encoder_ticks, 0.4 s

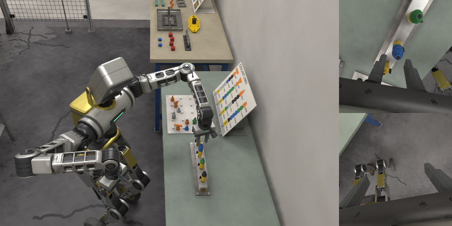R joints -10 121 29 115 -55 92 -143, 335 -315 1094, 0 0 -100, 0 -100 0, 110. L joints 106 49 -110 97 -81 81 4, 467 241 927, 1 0 -100, -68 -74 -1, 36. Torso joints 374. Base. Camera 829 -810 2193, -34 63 -70, 86 50 3
1939,3421,2383,3361,1420,3091,416,110,3254,2600,794,3157,1128,2965,2090,36,374,0,0,2048

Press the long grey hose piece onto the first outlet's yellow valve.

1939,3421,2384,3360,1421,3092,416,110,3304,2757,759,3222,1112,2992,2001,36,373,0,0,2048
